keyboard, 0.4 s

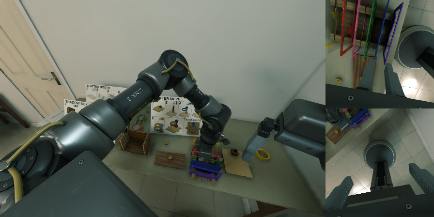R 210 212 83, 0 100 0, 81 0 -58, 110. L 197 585 313, 0 100 0, -25 0 -97, 20. Base. Head 36 40. Camera 779, 0 64 76, 100 0 0

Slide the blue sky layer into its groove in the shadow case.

L> d10 f58 w6
